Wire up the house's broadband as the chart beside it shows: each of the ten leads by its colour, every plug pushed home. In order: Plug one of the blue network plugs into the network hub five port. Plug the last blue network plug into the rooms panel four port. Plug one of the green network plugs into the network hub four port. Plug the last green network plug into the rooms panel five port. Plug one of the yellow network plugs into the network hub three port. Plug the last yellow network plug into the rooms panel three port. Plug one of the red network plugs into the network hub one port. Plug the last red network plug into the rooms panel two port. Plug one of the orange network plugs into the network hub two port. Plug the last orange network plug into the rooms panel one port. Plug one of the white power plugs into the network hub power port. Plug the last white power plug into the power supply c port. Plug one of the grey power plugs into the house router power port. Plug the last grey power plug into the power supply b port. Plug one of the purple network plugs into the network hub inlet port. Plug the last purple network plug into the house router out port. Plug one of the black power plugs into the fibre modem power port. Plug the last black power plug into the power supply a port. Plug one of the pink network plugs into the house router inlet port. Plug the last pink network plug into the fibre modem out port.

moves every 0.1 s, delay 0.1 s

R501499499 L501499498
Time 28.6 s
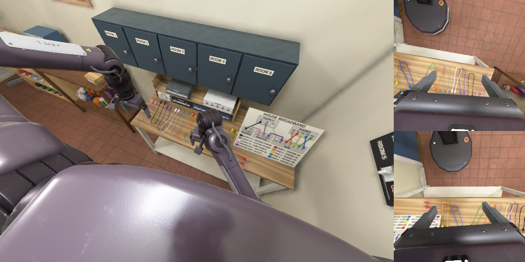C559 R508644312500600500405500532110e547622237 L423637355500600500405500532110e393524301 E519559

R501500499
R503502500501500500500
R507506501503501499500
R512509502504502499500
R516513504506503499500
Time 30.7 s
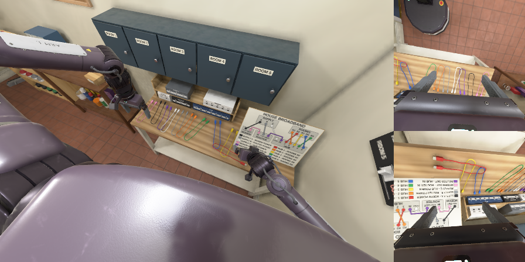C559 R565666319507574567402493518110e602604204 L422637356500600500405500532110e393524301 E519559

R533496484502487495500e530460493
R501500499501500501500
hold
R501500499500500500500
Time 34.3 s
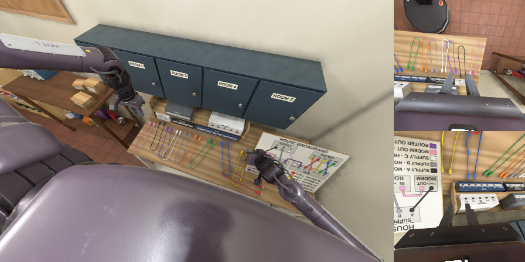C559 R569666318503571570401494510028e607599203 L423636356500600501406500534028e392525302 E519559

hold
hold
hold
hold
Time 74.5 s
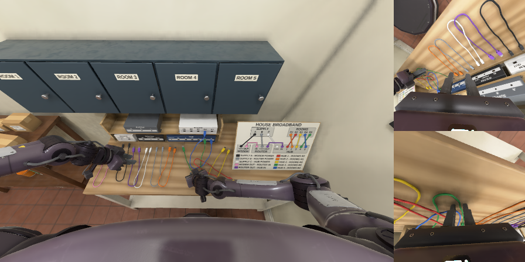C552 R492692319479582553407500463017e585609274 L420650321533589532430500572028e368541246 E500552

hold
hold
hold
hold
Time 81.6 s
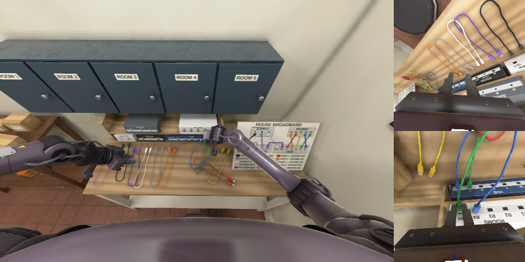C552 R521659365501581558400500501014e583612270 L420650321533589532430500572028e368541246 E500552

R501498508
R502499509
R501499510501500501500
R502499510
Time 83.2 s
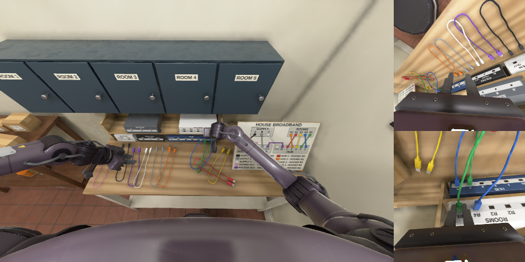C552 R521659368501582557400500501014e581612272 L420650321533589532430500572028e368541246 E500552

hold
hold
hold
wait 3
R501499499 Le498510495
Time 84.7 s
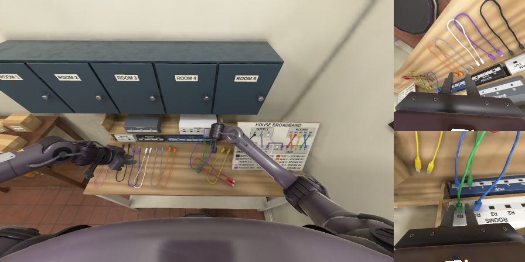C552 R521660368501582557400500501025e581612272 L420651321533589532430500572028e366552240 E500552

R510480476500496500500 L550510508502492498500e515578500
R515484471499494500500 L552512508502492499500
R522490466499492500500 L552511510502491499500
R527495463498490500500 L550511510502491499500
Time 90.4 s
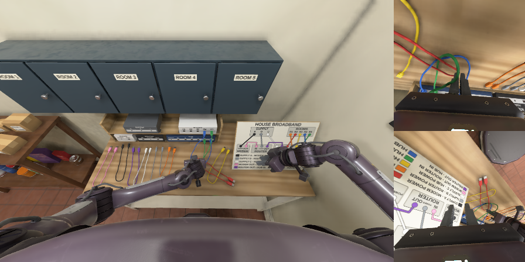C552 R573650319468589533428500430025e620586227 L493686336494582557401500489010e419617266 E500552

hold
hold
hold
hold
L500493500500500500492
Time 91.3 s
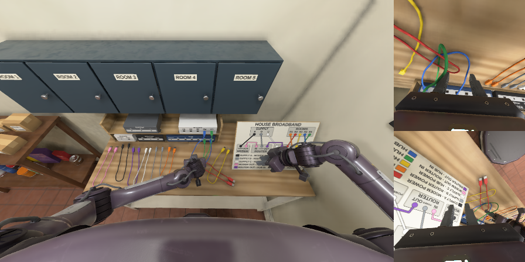C552 R573650319468589533428500430025e620586227 L493683336494582557401500489048e418617266 E500552

hold
hold
hold
L500504501501502500500
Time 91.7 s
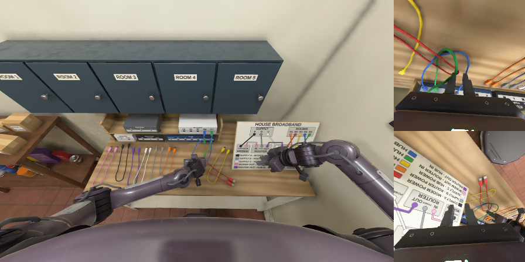C552 R573650319468589533428500430025e620586227 L493683336494582557401500489015e418617266 E500552

L501509503501503500500
L501510504
L500510504500501500500
L500508503
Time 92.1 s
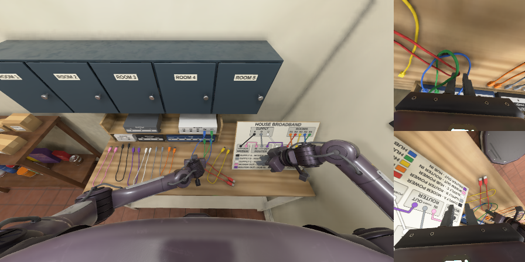C552 R573650319468589533428500430025e620586227 L494686338496582557400500492015e419617266 E500552

L500506502
hold
hold
L499499499500500500485
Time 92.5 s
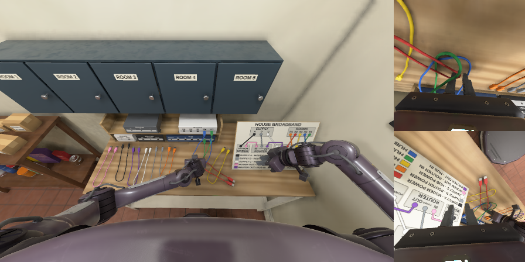C552 R573650319468589533428500430025e620586227 L494689339496582557400500493015e420617266 E500552

hold
hold
hold
hold
hold
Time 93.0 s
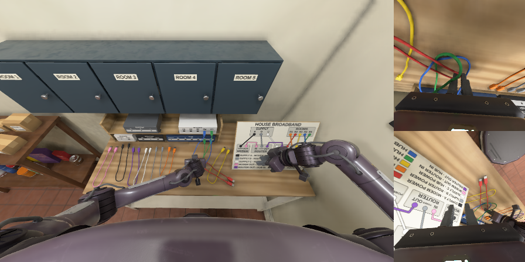C552 R573650319468589533428500430025e620586227 L494689339496582557400500493004e420617266 E500552

hold
hold
L495489493
L490479488
L484479487
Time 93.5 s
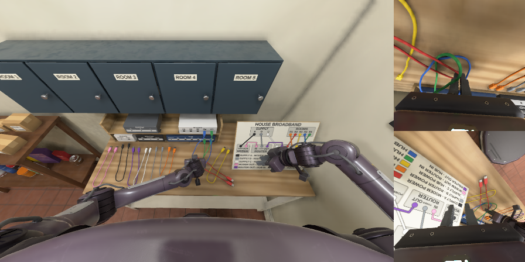C552 R573650319468589533428500430025e620586226 L493687338496582557400500493004e419617266 E500552

L479484490
L473491494
L468495497
L466497498
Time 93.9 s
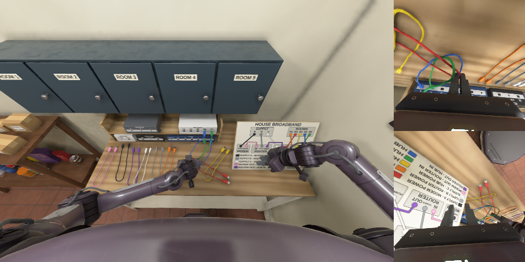C552 R573650319468589533428500430025e620586227 L484680334496582557400500493004e409615262 E500552

L466498498e477491485
L466499497e478490486
L465500498500499500500e480490485
L465501498
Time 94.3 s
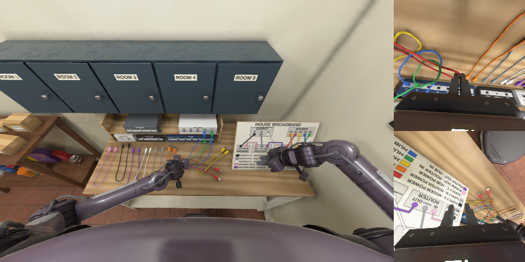C552 R573650319468589533428500430025e620586227 L470680333496582557400500493004e398611255 E500552

L465501498500499500500
L465501498500498500500
L465501497500498500500
L466501496500498500500
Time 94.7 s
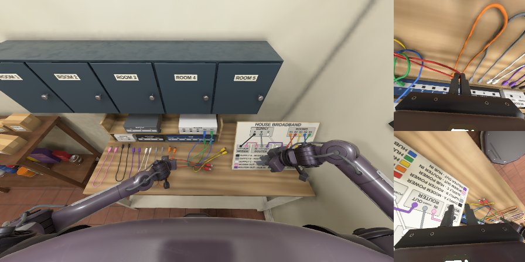C552 R573650319468589533428500430025e620586227 L453680333494582557400500490004e389605247 E500552

L466501496500498500500
L465502495500498500500e483483492
L465502493500498500500
L466502491500498500500
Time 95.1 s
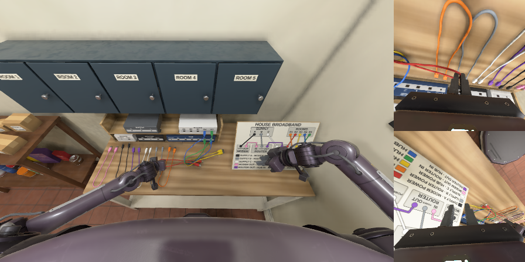C552 R573650319468589533428500430025e620586227 L438681331493582557401500487004e381598242 E500552

L468501490500498500500
L470502487500497500500
L472503484
L474503479500497501500
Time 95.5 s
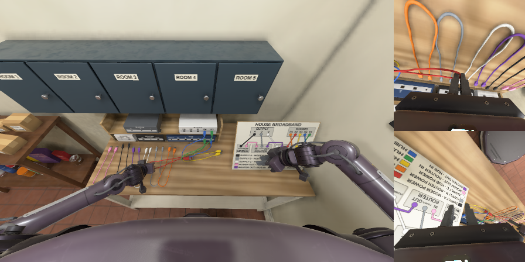C552 R573650319468589533428500430025e620586227 L426682327491582556401500484004e377591239 E500552

L477504476500497501500
L481504475500497500500
L485503478501498500500
L489502484
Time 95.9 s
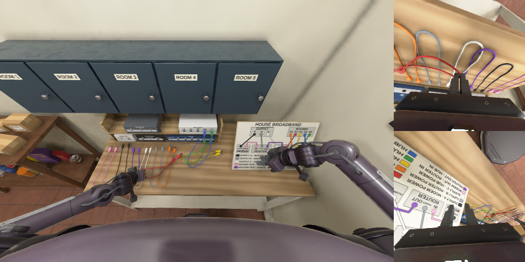C552 R573650319468589533428500430025e620586227 L416683318489582556402500481004e372583235 E500552

L494501490500499500500
L497500495
L499500498
hold
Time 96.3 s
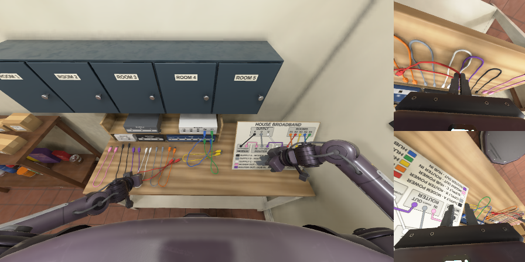C552 R573650319468589533428500430025e620586227 L413684313488582556402500479004e371580234 E500552

hold
hold
hold
hold
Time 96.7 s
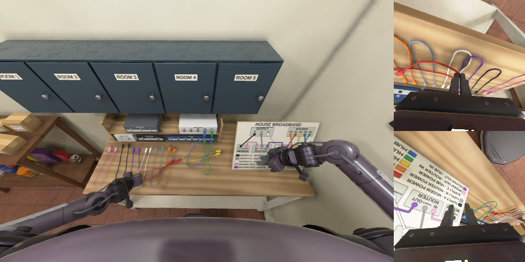C552 R573650319468589533428500430025e620586227 L413684313488582556402500479004e371580234 E500552

hold
hold
hold
hold
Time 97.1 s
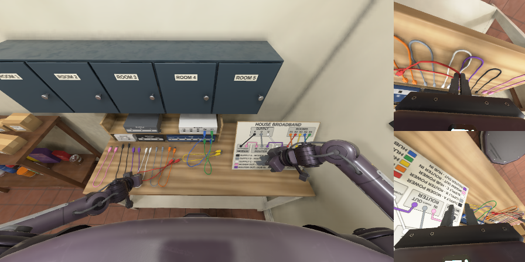C552 R573650319468589533428500430025e620586227 L413684313488582556402500479004e371580234 E500552

hold
hold
hold
hold
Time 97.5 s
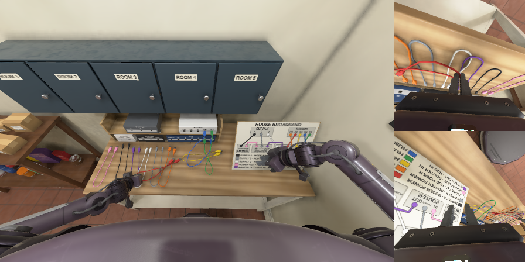C552 R573650319468589533428500430025e620586227 L413684313488582556402500479004e371580234 E500552

hold
hold
hold
hold
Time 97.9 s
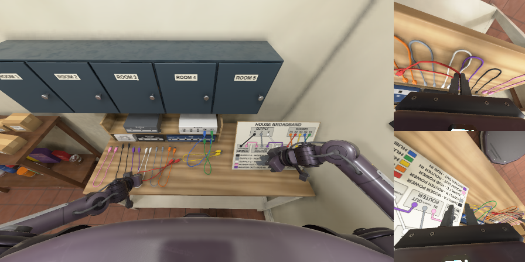C552 R573650319468589533428500430025e620586227 L413684313488582556402500479004e371580234 E500552

hold
hold
hold
L512499486498499499500
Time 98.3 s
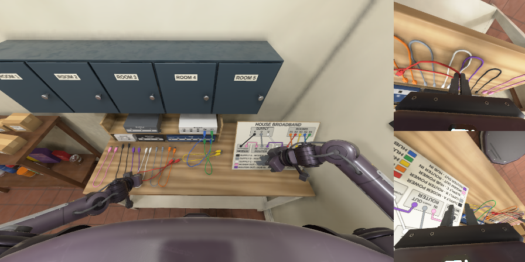C552 R573650319468589533428500430025e620586227 L413684313488582556402500479004e371580234 E500552

L525498474496498499500
L531498470496498499500
L532499471496498499500
L533499472496498499500e508516497
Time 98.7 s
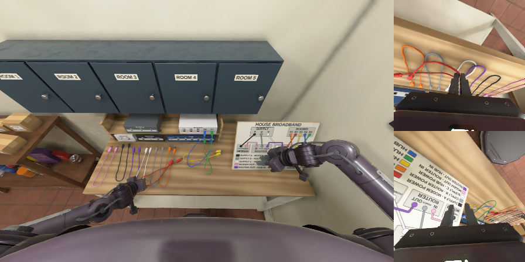C552 R573650319468589533428500430025e620586227 L422684305488584552403500477004e372582233 E500552

L533499474496498499500e510519498
L534500476496498499500e514524497
L535502477496498499500e517528498
L536502479497498499500
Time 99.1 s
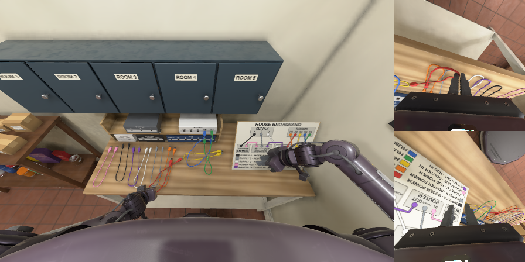C552 R573650319468589533428500430025e620586227 L436684293488588546404500474004e376590231 E500552

L537503481497498499500
L536505483496498499500
L534507485496498499500
L531509488496498499500
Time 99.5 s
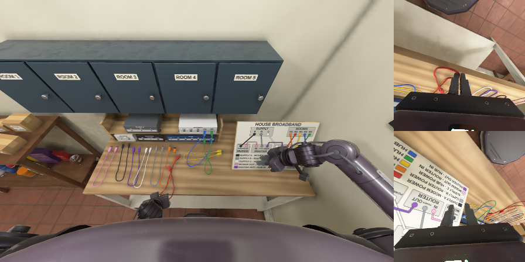C552 R573650319468589533428500430025e620586227 L452685285488591541404500471004e386603233 E500552

L528510490496498499500
L523510492496498499500
L518509493497499499500
L512507495498499499500
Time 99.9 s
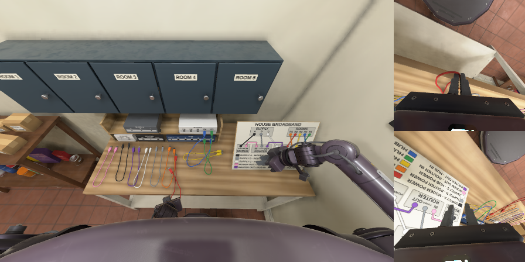C552 R573650319468589533428500430025e620586227 L465690281488593535405500468004e397613235 E500552

L507505497498499499500e505502498
L503502498499500499500
hold
hold
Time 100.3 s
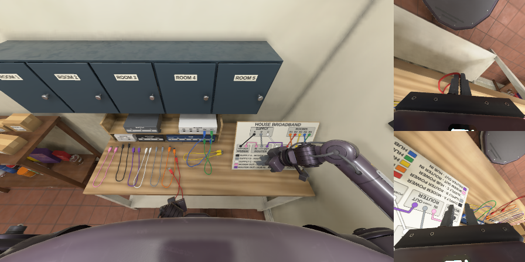C552 R573650319468589533428500430025e620586227 L469692280488594532406500467004e400615235 E500552

hold
L500499499500500500520
hold
hold
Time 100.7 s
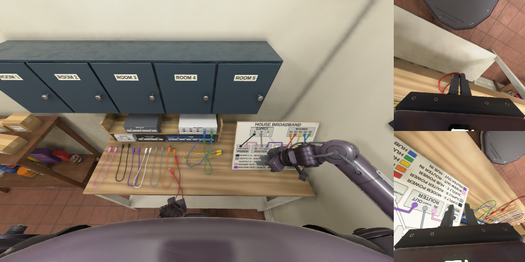C552 R573650319468589533428500430025e620586227 L469692280489594532406500467004e399615235 E500552

hold
hold
L499500499
hold
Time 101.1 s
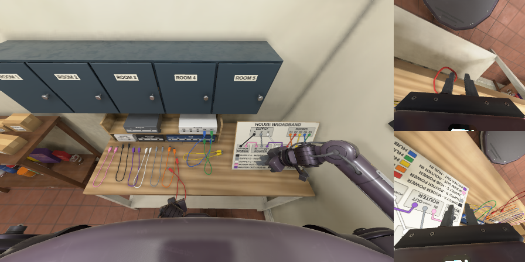C552 R573650319468589533428500430025e620586227 L469692280489594532406500467024e400615235 E500552

hold
hold
hold
R477505499501505500491 L501486495
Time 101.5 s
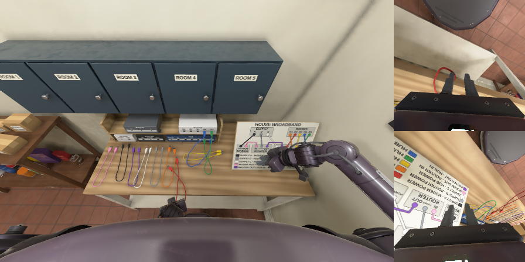C552 R573650319468589533428500430025e620586227 L469692279489594532406500467024e400615235 E500552

R455511499501511501500 L502472492501501500500
R446512500502514501500 L498469496501503500500e495491550
R447512502502514501500 L491473501500506500500e487483538
R450512504502513501500 L485478507500509500500e474480500
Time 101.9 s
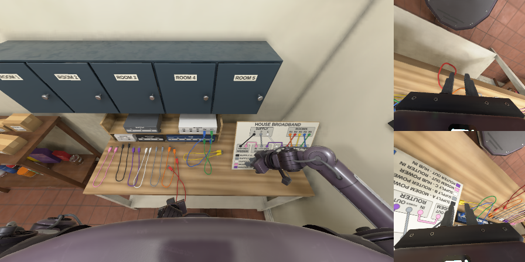C552 R558654320472588538420500440018e615594229 L469683278490594533405501469024e398613249 E500552

R453511506502511501500 L481481513501511500500e466479462
R460508506502510501500 L481484514502512500500e470479447
R468506506502508500500 L483488514502511500500e479480449
R474506507501507500500 L485491514501510500500e486481454
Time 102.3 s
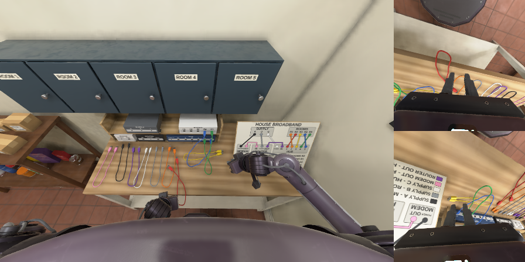C552 R539659322478587545410500456016e604608232 L462674283495593535401501484024e387604239 E500552

R475507508501507501500 L485491514501510500500e492484458
R473507508502507501500 L484490514502510500500e497487463
R471507507502507500500 L484490514502511500500e500491471
R471506507501507500500 L483490515501511500500e503496478
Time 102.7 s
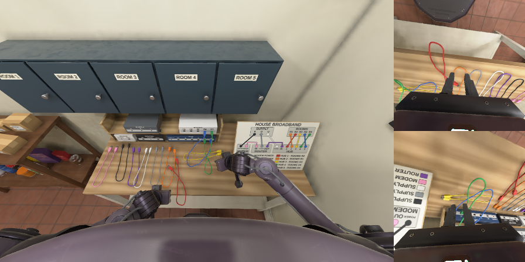C552 R527662326483586548406500466016e596614236 L456671289500593538400501499024e382597221 E500552

R466508509501509501500 L480488518501512500500e507501480
R459510512502511501500 L476486521502515500500e508504486
R456512515503512500500 L472486523502517500500
R454512517503512500500 L471485524501518500500
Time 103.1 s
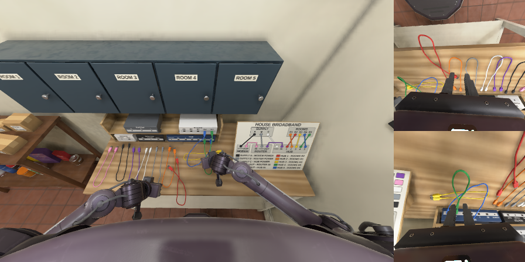C552 R511666331489585552402500479016e589617249 L447666298508592539402501519024e384596213 E500552

R454511520502512500500 L470483525501518500500
R455511522502512501500 L471483524502518499500
R458509522502511501500 L472483524502518499500
R464508519502509500500 L473483523502518500500
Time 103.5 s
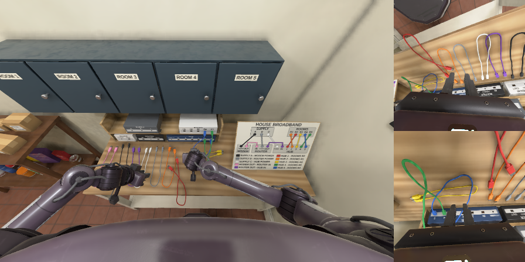C552 R491672339499583555400501498016e572617267 L434659308520591538411501545024e379590219 E500552

R472506515501507500500 L475483522502517500500
R482504510501505501500 L478485520501515499500
R491502505501503501500 L483488515501512499500
R497500501 L489492510501508500500
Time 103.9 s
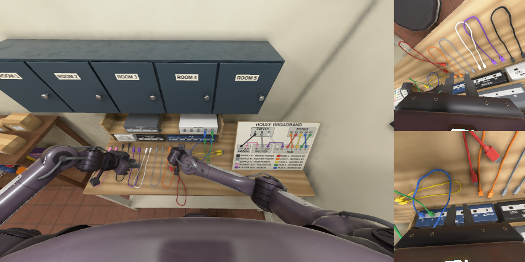C552 R479675347506582557400501510016e555616275 L423652318530589533425501566024e374584227 E500552

R500499499 L494495504501504500500
hold
L500499499
hold
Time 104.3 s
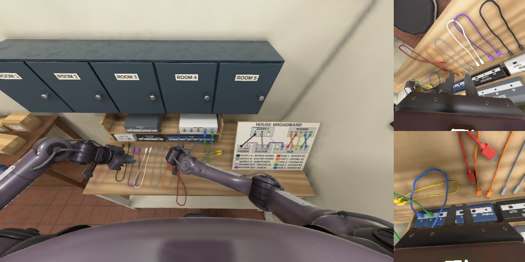C552 R478675347507582557401501511016e554616275 L420650321533589532430500572024e373582229 E500552

hold
hold
hold
R502499499 L502499499
L503499498
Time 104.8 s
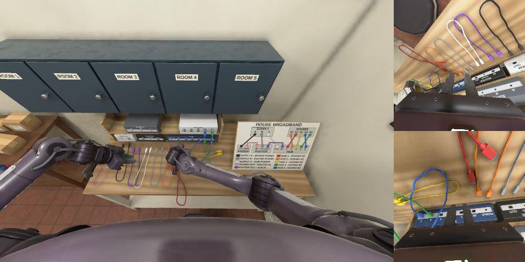C552 R478675347506582557401501510016e554616275 L420650321533589532430500572024e373582229 E500552

hold
hold
hold
R501512499500499500500
R502524499500498501500
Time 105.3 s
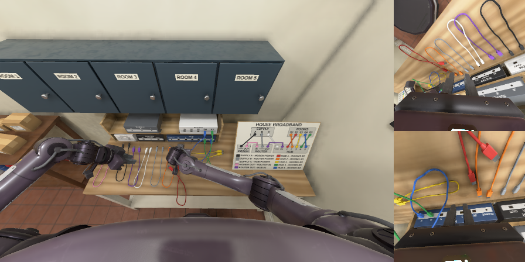C552 R478675347506582557401501510016e554616275 L420650321533589532430500571024e373582229 E500552

R502527499
R501523500500499500500
R501519499500499500500
R500514499
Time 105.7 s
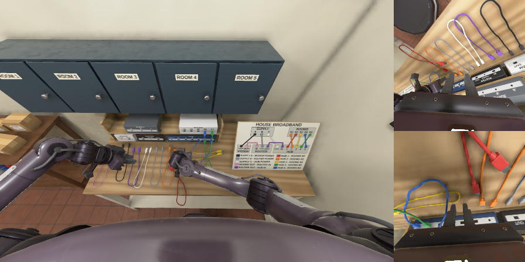C552 R478686348505582557400500508016e551617273 L420650321533589532430500571024e373582229 E500552

R501509499e496498502
R501506499
hold
hold
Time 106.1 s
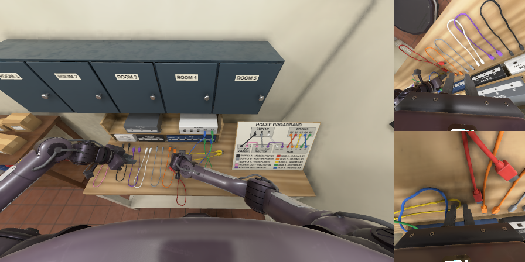C552 R478691348505582557400500508016e550616273 L420650321533589532430500572024e373582229 E500552

hold
R501499499500500500484
hold
hold
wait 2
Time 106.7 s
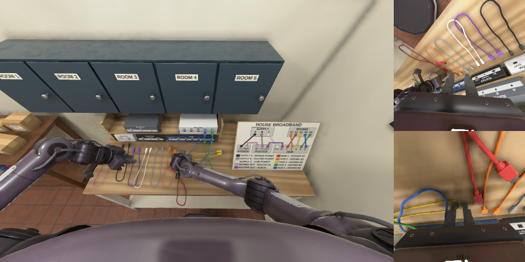C552 R478692347505582557400500508005e550617273 L420650321533589532430500571024e373582229 E500552

hold
hold
hold
R501497485501496500500
R502495471501492500500
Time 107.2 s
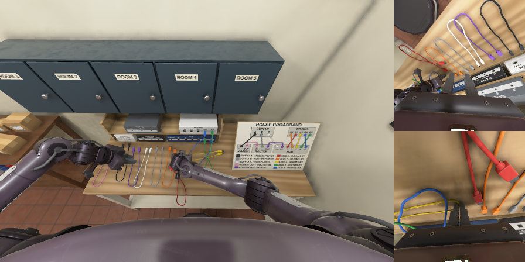C552 R478691347504582557400500507003e550617273 L420650321533589532430500571024e373582229 E500552

R505497465500489500500 L501499499
R507499463500487500500
R510500463500486501500
R513500464500485501500
